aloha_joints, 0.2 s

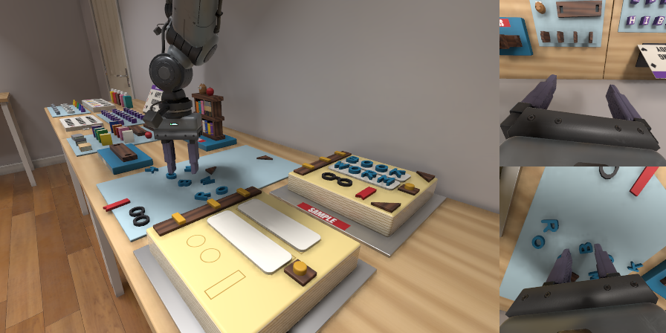R joints 61 57 -118 122 -49 -39 88, 224 -256 57, 0 0 -100, -83 55 0, 43. L joints -48 129 19 110 -49 12 138, 430 405 267, 0 0 -100, 0 100 0, 94. Torso joints 772. Base. Camera 89 -811 287, 45 80 -39, 87 -50 -1
[-0.840, 2.248, 0.330, 1.926, -0.848, 0.206, 2.402, 1.00, 1.059, 0.988, -2.052, 2.129, -0.854, -0.687, 1.533, 0.46, 0.772, 0.000, 0.000, 0.000]

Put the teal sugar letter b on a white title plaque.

[-0.840, 2.247, 0.330, 1.927, -0.847, 0.206, 2.401, 1.00, 1.045, 0.951, -2.038, 2.117, -0.873, -0.697, 1.597, 0.46, 0.772, 0.000, 0.000, 0.000]
